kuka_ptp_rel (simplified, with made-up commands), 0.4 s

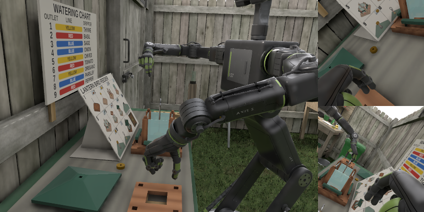R joints 89 87 -88 88 154 -74 -74, 406 -368 1094, 7 47 -88, 35 81 47, 26, tips 15 26 124, 24 67 125, 6 67 125, -10 40 66, -21 39 60. L joints 88 61 -107 75 126 -49 -47, 524 338 909, -12 -6 -99, -67 74 4, 51, tips 15 -14 124, 24 -79 126, 6 -80 126, -10 -40 66, -21 -39 60. Torso joints 450. Base. Camera 722 936 1271, -27 -93 -26, -96 27 4

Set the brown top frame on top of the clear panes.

R: PTP_REL {A1 -0.07, A2 0.01, A3 -0.05, A4 0.02, A5 0.03, A6 0.06, A7 -0.11}
L: PTP_REL {A1 -0.90, A2 -3.72, A3 -1.83, A4 -8.74, A5 1.50, A6 6.99, A7 9.62}
L: GRIP(50.9)
